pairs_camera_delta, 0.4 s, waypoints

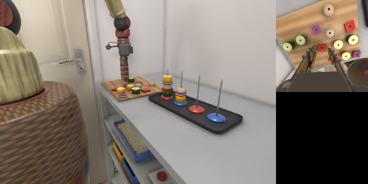R -70 -85 882, 3 94 34, 19 33 -93, 45. Camera 279, -3 -94 -33

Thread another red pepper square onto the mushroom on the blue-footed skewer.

position x=+2 y=+5 z=+2
